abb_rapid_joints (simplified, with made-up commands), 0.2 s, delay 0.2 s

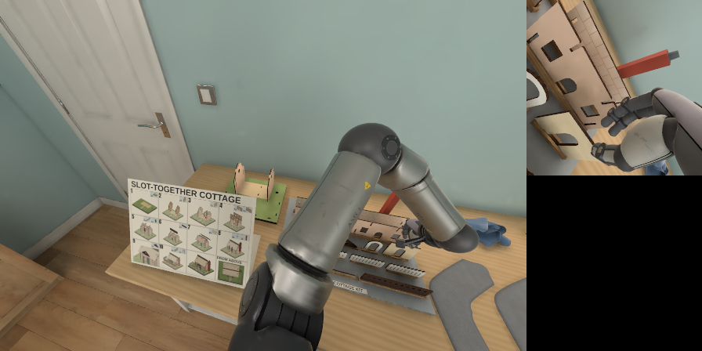R joints 24 131 12 102 104 -51 -132, -294 -485 119, -24 0 -97, 0 -100 0, 18, tips 12 24 105, 20 55 105, 5 55 105, -9 34 55. Torso joints 748. Base. Head -75 40. Camera 71 -84 630, 21 -74 -64, -96 -27 0
MoveAbsJ [24.2,130.8,11.6,102.3,104.2,-50.6,-132.3], v10, fine, tool0;
g_MoveTo 18.1;
Set_thumb [12.2,24.0,104.7];
Set_index [20.2,54.9,105.3];
Set_middle [5.1,54.5,105.3];
Set_ring [-8.6,34.3,55.4];
Set_torso [747.6];
Set_base [0.0,0.0,0.0];
Set_head [-74.5,40.0];

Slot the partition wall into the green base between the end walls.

MoveAbsJ [27.5,130.0,10.5,101.4,106.1,-49.7,-134.5], v80, fine, tool0;
g_MoveTo 18.0;
Set_thumb [12.2,24.1,104.7];
Set_index [20.1,55.6,105.3];
Set_ring [-8.6,34.3,55.5];
Set_base [0.1,0.0,0.0];
Set_head [-74.4,40.0];
